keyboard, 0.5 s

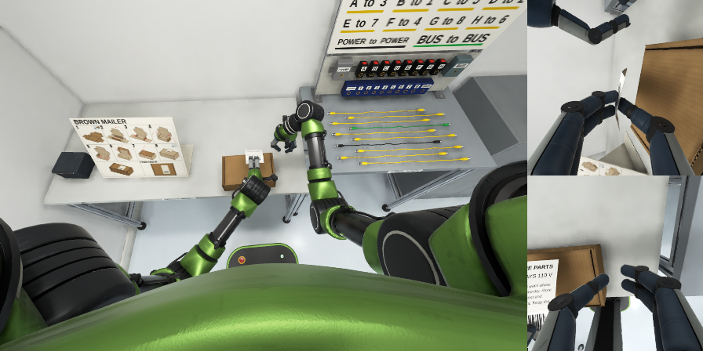R 85 743 477, -1 100 4, 100 0 9, 16, tips 0 -17 146, 12 16 146, -12 16 147. L -41 723 406, -7 34 94, 2 94 -34, 0, tips 0 9 145, 12 -3 145, -12 -5 144. Base. Camera 1678, 0 91 42, 100 0 0

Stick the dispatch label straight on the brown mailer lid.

R> a58 f7 s7 L> f35 s1 k3 e1
